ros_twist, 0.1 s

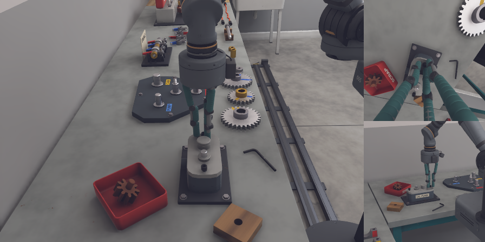R 567 111 82, 0 0 -100, -50 -87 0, 19. Camera 569 751 520, 6 -84 -54, -100 -4 -5

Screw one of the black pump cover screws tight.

twist: {linear: {x: -0.001, y: 0.005, z: -0.003}, angular: {x: 0.01, y: -0.02, z: 0.03}}
gripper: {position: 0.019}
